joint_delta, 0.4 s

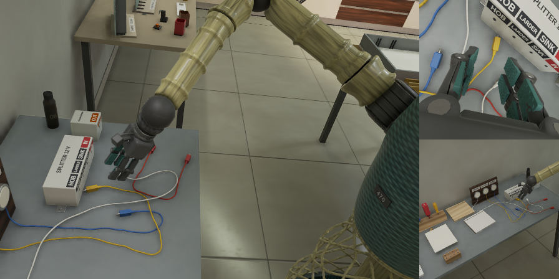R joints 122 43 40 105 77 46 55, 844 -286 103, 47 -4 -88, 17 -98 14, 44. Torso joints 603. Camera 843 492 866, -25 -74 -63, -97 21 13

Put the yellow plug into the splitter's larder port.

R488498498480508490479500
